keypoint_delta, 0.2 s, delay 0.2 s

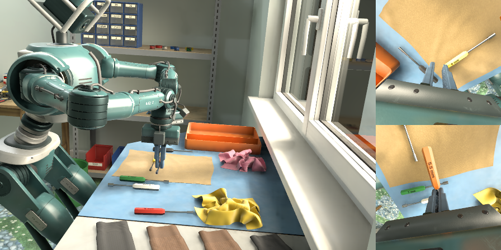R -62 435 1060, 0 100 1, 100 0 -7, 4. L -54 445 1292, 1 100 -1, -83 0 -56, 20. Base. Camera 1242, 2 28 96, 100 -6 0

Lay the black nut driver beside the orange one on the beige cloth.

R496504543505501501496501502 L516499532504501489495501512 B500500500
